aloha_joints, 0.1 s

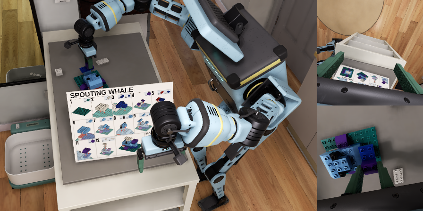R joints -42 135 53 69 113 -78 10, 596 -407 109, -1 -1 -100, 13 -99 0, 30. L joints 151 34 -106 45 107 -114 -86, 583 396 380, 0 0 -100, 100 -10 0, 110. Torso joints 414. Base. Camera 872 918 1296, -30 -60 -74, -92 39 6
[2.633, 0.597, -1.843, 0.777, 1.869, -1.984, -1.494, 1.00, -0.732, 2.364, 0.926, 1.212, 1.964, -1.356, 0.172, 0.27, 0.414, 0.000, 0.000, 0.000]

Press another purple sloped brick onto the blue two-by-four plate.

[2.632, 0.595, -1.843, 0.773, 1.869, -1.985, -1.497, 1.00, -0.739, 2.362, 0.923, 1.225, 1.958, -1.339, 0.180, 0.00, 0.414, 0.000, 0.000, 0.000]
